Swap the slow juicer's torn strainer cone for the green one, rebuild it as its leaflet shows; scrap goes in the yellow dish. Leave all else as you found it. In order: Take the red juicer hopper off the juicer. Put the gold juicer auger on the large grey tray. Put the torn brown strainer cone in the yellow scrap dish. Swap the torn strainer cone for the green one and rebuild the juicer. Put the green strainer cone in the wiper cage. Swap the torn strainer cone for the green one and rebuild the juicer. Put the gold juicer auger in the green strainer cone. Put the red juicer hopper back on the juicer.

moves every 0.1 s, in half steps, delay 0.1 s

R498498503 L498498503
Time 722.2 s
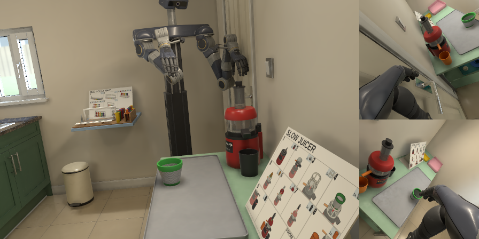C512 R491511615500600500521500402096t515488623i521606624m504606625r487607622l472604602e491516690 L585523677500600500479500598096t515512623i521394624m504394625r487393622l472396602e577540737

B500498501
B501493505
B502487511
B504480517
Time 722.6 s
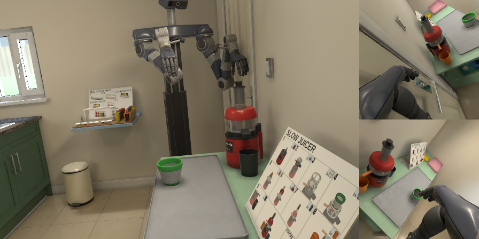C512 R492511614499600500522500403096t515488623i521606624m504606625r487607622l472604602e490516690 L585523678499600500478500597096t515512623i521394624m504394625r487393622l472396602e576540737

L491498499 B505474522
B506468527
R496500499 B507462531
B508456536
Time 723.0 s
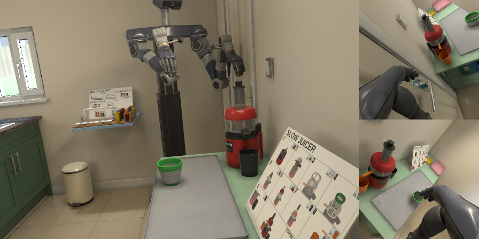C512 R490511609500600500529500404096t515488623i521606624m504606625r487607622l472604602e485516685 L579523680500600500471500596096t515512623i521394624m504394625r487393622l472396602e567540738

B509452540
B511447544
B512443547
B513439550
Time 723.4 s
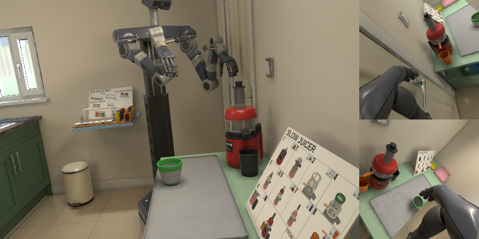C512 R490511601500600500541500409096t515488623i521606624m504606625r487607622l472604602e474516676 L568523682500600500459500591096t515512623i521394624m504394625r487393622l472396602e550540738

B513437553
B514434555
B514432556
B515431557
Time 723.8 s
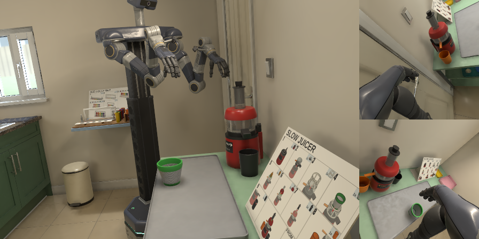C512 R490511589500600500556500417096t515488623i521606624m504606625r487607622l472604602e463516661 L554523682500600500444500583096t515512623i521394624m504394625r487393622l472396602e528540735

B515431558
B515430558
B515430558
B514432557
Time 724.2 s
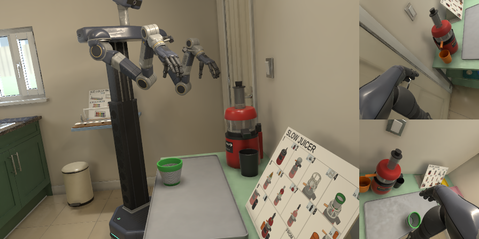C512 R493511577500600500570500428096t515488623i521606624m504606625r487607622l472604602e453516643 L539523680500600500430500572096t515512623i521394624m504394625r487393622l472396602e504540727

B514434555
B513436553
B513439551
B512443548
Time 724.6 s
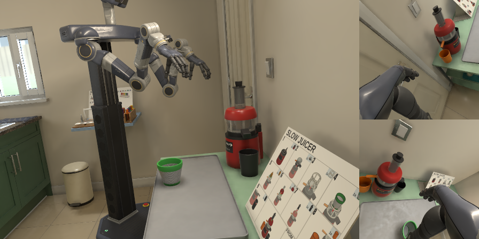C512 R497511567500600500581500441096t515488623i521606624m504606625r487607622l472604602e447516625 L525523676500600500419500559096t515512623i521394624m504394625r487393622l472396602e482540716

B511447545
R498500502 B509451541
B508456536
B507461532
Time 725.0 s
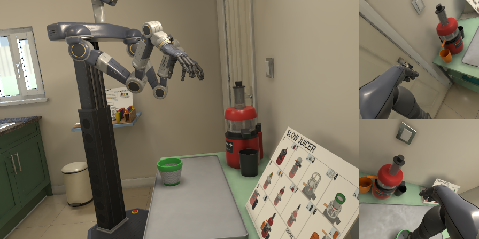C512 R502511559500600500588500452096t515488623i521606624m504606625r487607622l472604602e445516610 L516523671500600500412500548096t515512623i521394624m504394625r487393622l472396602e467540705

B507467527
B505473522
B504479517
B502485512
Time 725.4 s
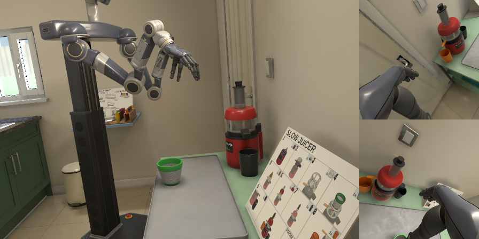C512 R505511554500600500591500460096t515488623i521606624m504606625r487607622l472604602e444516600 L510523667500600500409500540096t515512623i521394624m504394625r487393622l472396602e458540696

B501492507
B501496504
B503491507
B507479514
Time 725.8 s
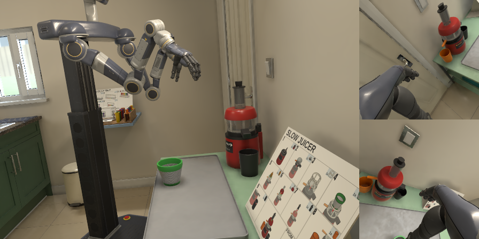C512 R506511554500600500592500462096t515488623i521606624m504606625r487607622l472604602e444516597 L508523667500600500408500538096t515512623i521394624m504394625r487393622l472396602e455540694

B511467522
B514457529
B517449534
B519443538
